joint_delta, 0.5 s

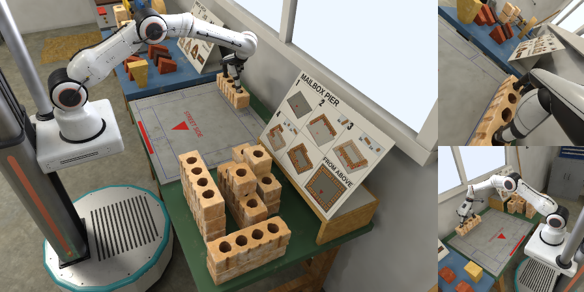R joints -2 57 59 21 75 -129, 769 160 119, 9 0 -100, 1 100 0, 81, tips 23 -3 177, 22 134 178, 9 64 90, -14 60 80, -31 59 72. Torso joints 498. Base. Camera 167 -1084 961, 29 68 -67, 92 -40 -1

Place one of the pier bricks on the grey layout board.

R502493505498503499485t500530501i501471501m500500500r500500500l501500500 B500500500
